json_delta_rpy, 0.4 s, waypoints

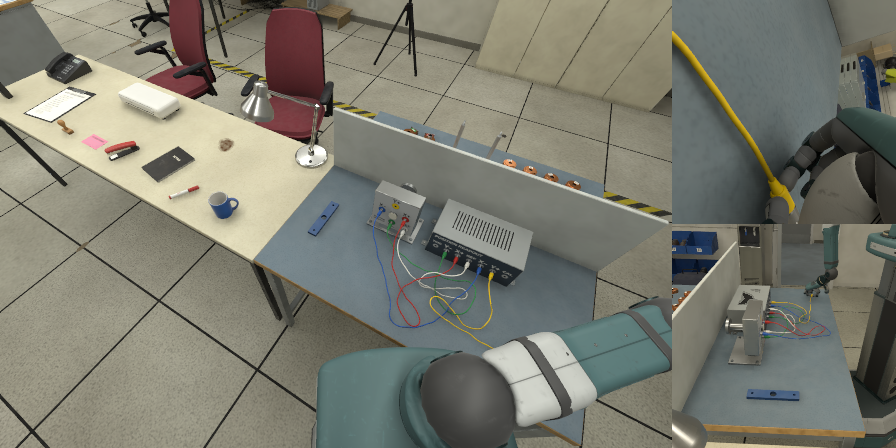R 164 -445 -1, -32 -32 -89, 71 -70 0, 2, tips 19 33 106, 19 56 107, 6 44 70. Base. Camera 12 172 1010, 59 -1 -81, -1 -100 0

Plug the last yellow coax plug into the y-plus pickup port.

{"arm": {"position": {"x": 0.2, "y": 1.5, "z": 3.0}, "rotation": {"roll": 0.0, "pitch": 0.5, "yaw": 0.5}, "grip": 0.00, "thumb": {"thumb_x": -0.2, "thumb_y": 12.2, "thumb_z": -6.8}, "index": {"index_x": 2.6, "index_y": -15.9, "index_z": -8.8}, "middle": {"middle_x": 0.0, "middle_y": 0.1, "middle_z": -5.0}}}
